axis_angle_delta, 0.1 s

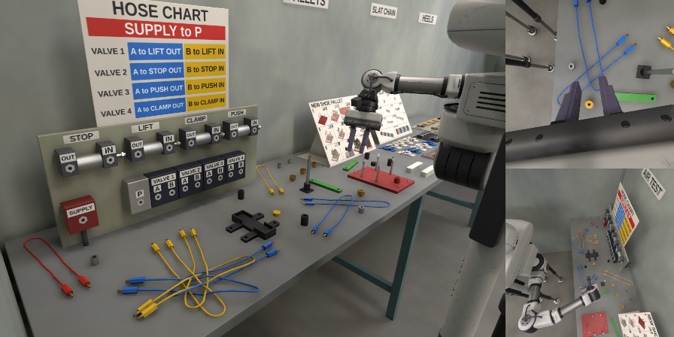R 614 -107 193, -16 36 -92, 88 47 3, 27. Base. Camera -50 710 504, 79 -50 -36, -53 -85 2

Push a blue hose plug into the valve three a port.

position: 0.6 2.7 -3.5; rotation: 0.32 0.14 -0.94 16.5
